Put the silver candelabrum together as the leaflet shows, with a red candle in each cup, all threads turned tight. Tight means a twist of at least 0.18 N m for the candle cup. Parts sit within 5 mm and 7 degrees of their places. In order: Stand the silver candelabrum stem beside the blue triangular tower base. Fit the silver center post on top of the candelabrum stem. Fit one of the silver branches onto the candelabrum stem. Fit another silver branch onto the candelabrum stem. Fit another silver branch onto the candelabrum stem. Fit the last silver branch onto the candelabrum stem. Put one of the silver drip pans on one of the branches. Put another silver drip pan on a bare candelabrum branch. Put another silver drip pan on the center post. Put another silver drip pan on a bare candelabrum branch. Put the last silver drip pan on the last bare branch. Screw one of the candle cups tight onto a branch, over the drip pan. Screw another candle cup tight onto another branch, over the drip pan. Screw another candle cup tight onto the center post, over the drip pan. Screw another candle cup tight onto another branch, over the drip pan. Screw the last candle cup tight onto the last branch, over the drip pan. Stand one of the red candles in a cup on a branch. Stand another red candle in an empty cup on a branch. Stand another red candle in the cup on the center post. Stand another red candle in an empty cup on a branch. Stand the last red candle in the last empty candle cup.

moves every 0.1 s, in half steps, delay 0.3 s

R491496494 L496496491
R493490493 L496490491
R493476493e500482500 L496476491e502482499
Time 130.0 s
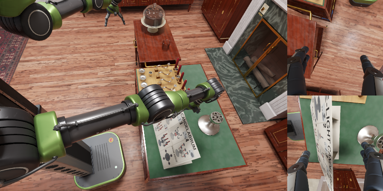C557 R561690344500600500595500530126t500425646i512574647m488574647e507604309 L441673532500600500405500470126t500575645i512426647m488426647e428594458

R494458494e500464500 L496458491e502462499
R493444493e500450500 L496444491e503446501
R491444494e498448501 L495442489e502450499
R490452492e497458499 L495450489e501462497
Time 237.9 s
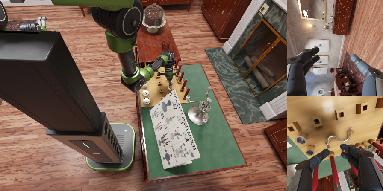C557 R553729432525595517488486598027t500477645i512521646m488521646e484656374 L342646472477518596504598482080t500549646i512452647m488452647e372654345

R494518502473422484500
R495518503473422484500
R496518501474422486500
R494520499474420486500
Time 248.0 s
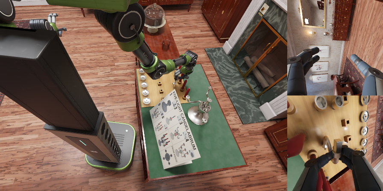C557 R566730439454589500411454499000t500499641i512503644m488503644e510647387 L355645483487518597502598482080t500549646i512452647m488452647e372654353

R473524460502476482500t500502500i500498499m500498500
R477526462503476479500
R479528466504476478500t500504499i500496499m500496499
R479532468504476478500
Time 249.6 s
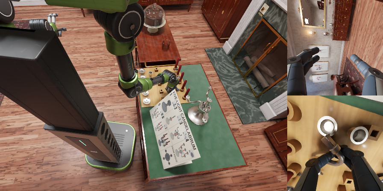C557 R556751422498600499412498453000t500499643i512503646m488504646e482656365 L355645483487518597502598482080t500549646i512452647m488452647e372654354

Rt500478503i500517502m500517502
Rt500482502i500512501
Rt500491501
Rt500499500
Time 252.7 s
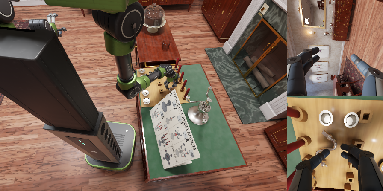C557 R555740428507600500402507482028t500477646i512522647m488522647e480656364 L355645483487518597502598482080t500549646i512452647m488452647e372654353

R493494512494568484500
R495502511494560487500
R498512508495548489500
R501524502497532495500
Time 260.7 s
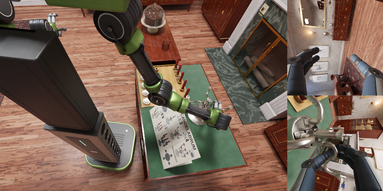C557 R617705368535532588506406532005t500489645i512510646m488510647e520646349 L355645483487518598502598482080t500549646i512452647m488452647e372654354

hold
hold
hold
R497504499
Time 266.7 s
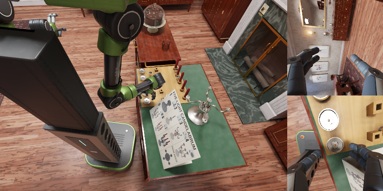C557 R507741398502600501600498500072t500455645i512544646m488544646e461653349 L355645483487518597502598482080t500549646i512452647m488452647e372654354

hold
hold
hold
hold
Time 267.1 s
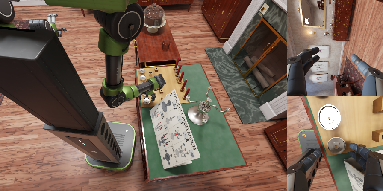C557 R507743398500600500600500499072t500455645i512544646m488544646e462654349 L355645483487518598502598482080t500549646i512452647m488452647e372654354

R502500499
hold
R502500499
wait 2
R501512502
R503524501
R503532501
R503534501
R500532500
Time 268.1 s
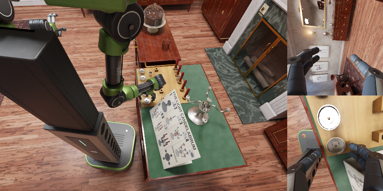C557 R507744399500600500600500499072t500455645i512544646m488544646e462654350 L355645483487518598502598482080t500549646i512452647m488452647e372654353

R500526500t500504500i500496500m500496500
R500518500t500505500i500495500m500495500
R499512498t500505500i500495500m500495500
Rt500505500i500495500m500495500
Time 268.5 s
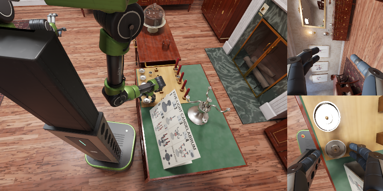C557 R507749399500600500600500499072t500455645i512544646m488544646e465655352 L355645483487518597502598482080t500549646i512452647m488452647e372654354

Rt500505500i500495500m500495500
Rt500505500i500495500m500495500
Rt500505500i500495500m500495500
Rt500505500i500495500m500495500
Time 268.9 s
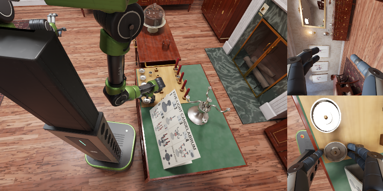C557 R507751399500600500600500500060t500461645i512538646m488538646e465655352 L355645483487518598502598482080t500549646i512452647m488452647e372654354

Rt500500499i500495500m500501500
Rt500507498i500495499m500495499
Rt500515497i500490498m500489498
Rt500521495i500486497m500484497
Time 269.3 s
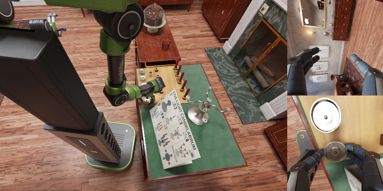C557 R507751399500600500600500499052t500465646i512533647m488534647e465655352 L355645483487518598502598482080t500549646i512452647m488452647e372654354

R500500500i500485497
Ri500484497m500483497
Rt500519495
R499490498
R499472498501500497500
R502446499504502495500
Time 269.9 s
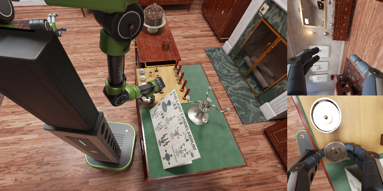C557 R507751399500600500600500499049t500467645i512532646m488534646e465655352 L355645483487518598502598482080t500549646i512452647m488452647e372654354

R506420501506504491500
R519400507509514489500
R540392517509528489500
R558388526511540491500
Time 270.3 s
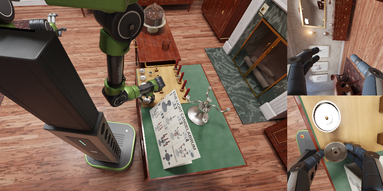C557 R507746399501600501600499499049t500467645i512532647m488534646e462654349 L355645483487518597502598482080t500549646i512452647m488452647e372654354

R573390533509548492500
R582394537508552494500
R585396537508554497500
R591398536507556500500
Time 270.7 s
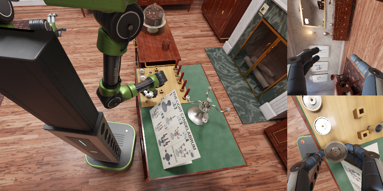C557 R514728402508600506598493483049t500467645i512532647m488534646e458653349 L354645483487518598502598482080t500549646i512452647m488452647e372654353

R596404532506558501500
R603412525504560502500
R611420519505562504500
R619430509503564505500
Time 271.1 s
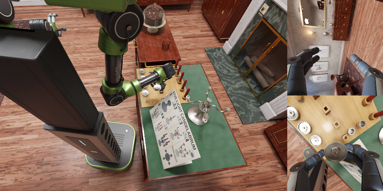C557 R529711409512599507588493453049t500467645i512532647m488534646e464655354 L355646483487518598502598482080t500549646i512452647m488452647e372654353

R626442502503564505500
R633454493503562505500
R634466485502562506500
R636478477502560506500
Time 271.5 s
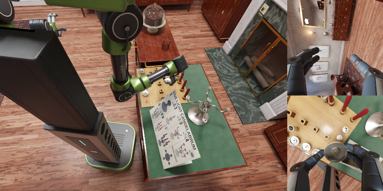C557 R547699412511599504566496425049t500467645i512532647m488534646e477656362 L355645483487518598502598482080t500549646i512452647m488452647e372654353

R636486469502558506500
R634492463502558503500
R634494459502558503500
R631496451502558503500
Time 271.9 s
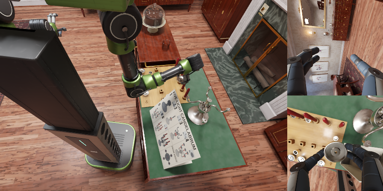C557 R570694410508600502536499407049t500467645i512532647m488534646e493655367 L355645483487518598502598482080t500549646i512452647m488452647e372654354

R628496443502558503500
R624496434501560504500
R619494426501560504500
R610494417501560504500
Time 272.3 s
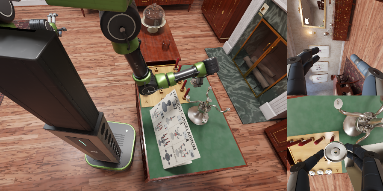C557 R592693403505600501503501400049t500467645i512532647m488534646e508651368 L355645483487518598502598482080t500549646i512452647m488452647e372654354

R601492406501558504500
R593494397499556503500
R584496396499552503500
R574500402499546503500
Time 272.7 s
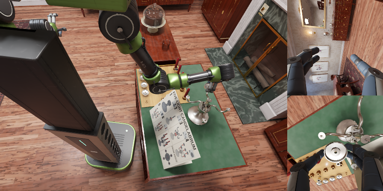C557 R612693391501600501469501405049t500467645i512532647m488534646e522646366 L355645483487518598502598482080t500549646i512452647m488452647e372654354

R565506413499538503500
R553512431499528503500
R540518452
R525518469500508500500
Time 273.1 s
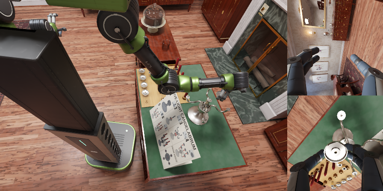C557 R626693375498600501443500418049t500467645i512532647m488534646e532640361 L355645483487518598502598482080t500549646i512452647m488452647e372654354

hold
R503504493
hold
hold
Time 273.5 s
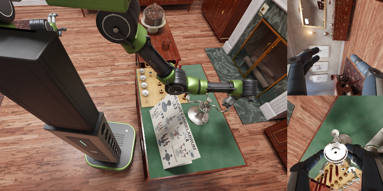C557 R633696367497600501435499424049t500467645i512532647m488534646e537636358 L355645483487518598502598482080t500549646i512452647m488452647e372654354

hold
hold
hold
R496496498
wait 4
R506502491498500501500
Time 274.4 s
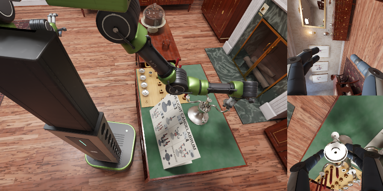C557 R633696367497600501435499424049t500467645i512532647m488534646e537636358 L355645483487518598502598482080t500549646i512452647m488452647e372654354

R515508483
R522512476498502501500
R526514473498502501500
R522514476498500501500
R517512482498500501500
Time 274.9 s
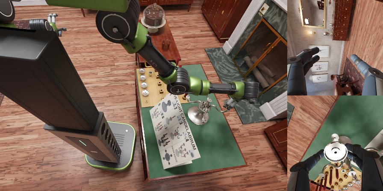C557 R635697365497600500435498424049t500467645i512532647m488534646e540633358 L355645483487518598502598482080t500549646i512452647m488452647e372654354

R509512489
R502510496
R499510498t500518496i500484496m500483496
R497510499
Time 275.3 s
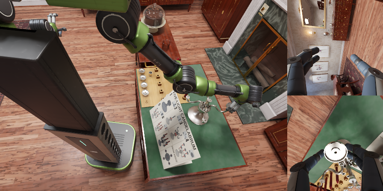C557 R639700361496600499435497424049t500467645i512532647m488534646e545629356 L355645483487518598502598482080t500549646i512452647m488452647e372654354

R497510499
R497508499
hold
hold
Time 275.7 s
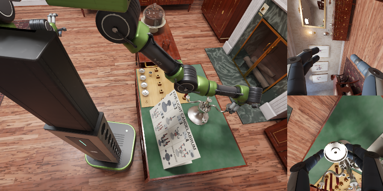C557 R639702361496600499435497424049t500467645i512532646m488533646e545628356 L355645483487518598502598482080t500549646i512452647m488452647e372654354

hold
hold
R496506498
R496512498
R497516499
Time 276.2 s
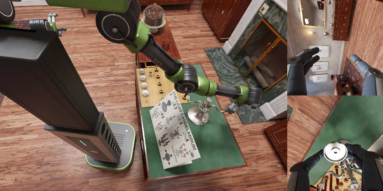C557 R639703361496600499435497424049t500467645i512532646m488533646e546628356 L355645483487518598502598482080t500549646i512452647m488452647e372654354

R499514498t500514497i500488497m500487497
R497510499t500505499i500496499m500496499
Rt500499500i500501500m500501500
Rt500498500i500502500m500502500
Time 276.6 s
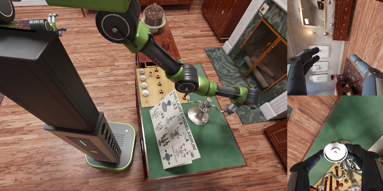C557 R639706361496600499435497424049t500467645i512532646m488533646e546627356 L355645483487518598502598482080t500549646i512452647m488452647e372654354

Rt500497500i500503500m500503500
Rt500496500i500504500m500504500
Rt500494500i500506500m500506500
Rm500504500
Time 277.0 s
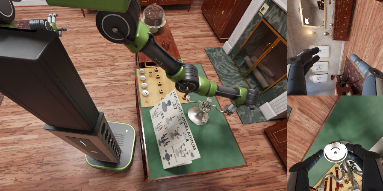C557 R639706361496600499435497424054t500464645i512535646m488536646e547627356 L355645483487518598502598482080t500549646i512452647m488452647e372654354

hold
hold
hold
hold
R499474498
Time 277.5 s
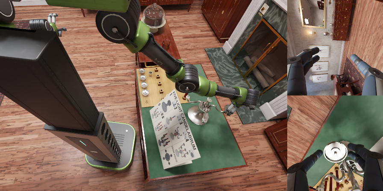C557 R639706361496600499435497424065t500458645i512540646m488541646e547627356 L355645483487518598502598482080t500549646i512452647m488452647e372654354

R498450504500498500500t500497500i500504500m500503500
R483436528500490500500
R461438560500478500500
R440454590500466500500
R426468609500460500500
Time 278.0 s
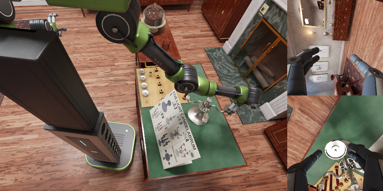C557 R639700363496600499436497423069t500456645i512543646m488542646e544629357 L355645483487518598502598482080t500549646i512452647m488452647e372654354

R416480616500456500500
R409488616500454500500
R402492609501452502500
R393494600501452502500
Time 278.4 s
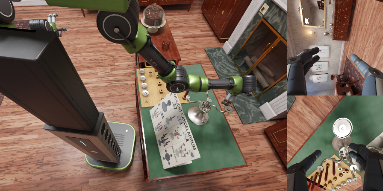C557 R628694379497600498453497412071t500456645i512544646m488543646e535637363 L355645483487518597502598482080t500549646i512452647m488452647e372654354

R385494591503452501500
R378494584503454501500
R374496577503454501500
R370496572501454502500
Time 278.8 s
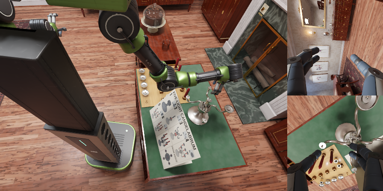C557 R611693396498600497479497402071t500456645i512544646m488543646e524644369 L355645483487518597502598482080t500549646i512452647m488452647e372654354

R367498567501454502500
R365498561501454502500
R362502556501452502500
R361508552503452501500
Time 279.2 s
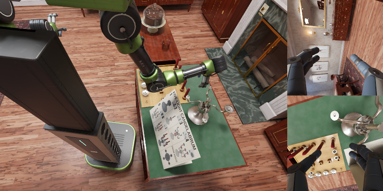C557 R591693409499600497505498400071t500456645i512544646m488543646e510650371 L355645483487518597502598482080t500549646i512452647m488452647e372654354

R360516545503452501500
R361524540503452501500
R361534533501450502500
R362544524501450502500
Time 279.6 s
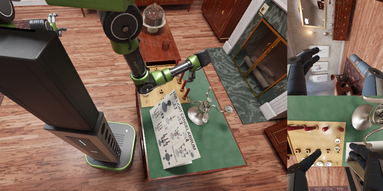C557 R568694418500600498532498405071t500456645i512544646m488543646e496654370 L355645483487518597502598482080t500549646i512452647m488452647e372654353

R366556515501450502500
R370566507501450502500
R376576498501450502500
R384586491502452503500
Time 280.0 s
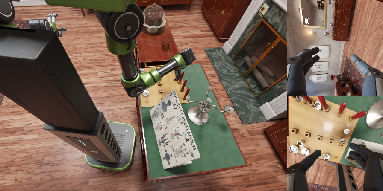C557 R545701423500600498557498418071t500456645i512544646m488543646e482656365 L355646483487518597502598482080t500549646i512452647m488452647e372654354

R389594485504454502500
R393598480503454501500
R399600478503456501500
R406598478501460502500
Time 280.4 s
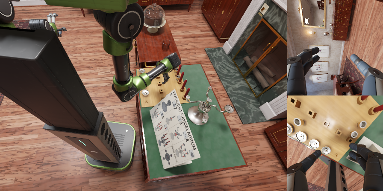C557 R526715423500600499578499437071t500456645i512544646m488543646e473656358 L355646483487518597502598482080t500549646i512452647m488452647e372654354

R420592481501466502500
R434582484501472502500
R456570488501482502500
R476556492501490502500
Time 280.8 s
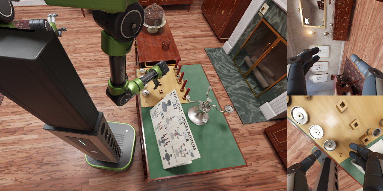C557 R510731420500600499590500457071t500456645i512544646m488543646e468655352 L355645483487518597502598482080t500549646i512452647m488452647e372654354

R491536497
hold
hold
hold
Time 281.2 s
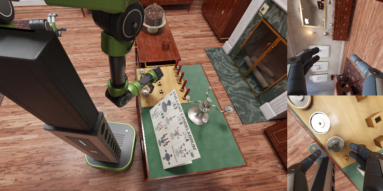C557 R504741418499600500594500465071t500456645i512544646m488543646e469655351 L355645483487518597502598482080t500549646i512452647m488452647e372654354

hold
hold
hold
R502500499
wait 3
R500512500
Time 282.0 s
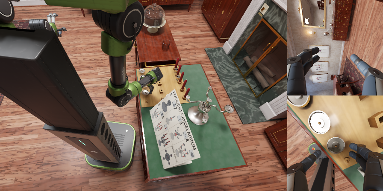C557 R504742418499600500594501465071t500456645i512544646m488543646e469655351 L355645483487518598502598482080t500549646i512452647m488452647e372654353

R500524500501500497500
R502536499
R502538499
R502534499
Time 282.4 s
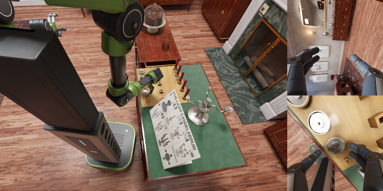C557 R504744419500600500594500465071t500456645i512544646m488543646e469655352 L355645483487518598502598482080t500549646i512452647m488452647e372654353

R500528500t500505500i500496500m500495500
R499520498t500506500i500495500
R499512498i500495500m500495500
Rt500505500i500495500m500495500
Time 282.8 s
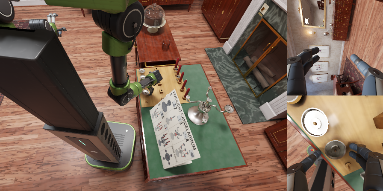C557 R505750419500600500594500465070t500456645i512543646m488542646e471655354 L355645483487518597502598482080t500549646i512452647m488452647e372654354

Rt500505500i500495500m500495500
Rt500505500i500495500m500495500
Rt500504500i500495500m500495500
Rt500499500i500495500m500500501
